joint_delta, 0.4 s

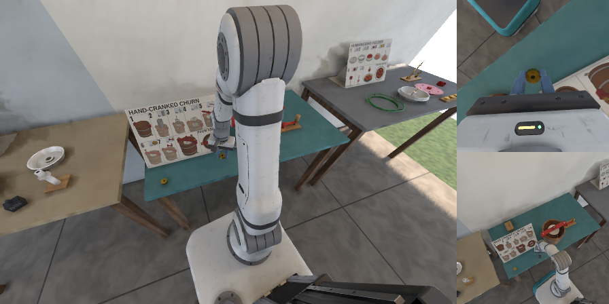R joints 9 14 133 0 33 27, 423 -56 823, 0 0 -100, 60 80 0, 29. Torso joints 387. Base. Camera -7 117 1413, 57 -27 -77, -43 -90 0

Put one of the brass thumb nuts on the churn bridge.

R502442460492603160471 B500500500
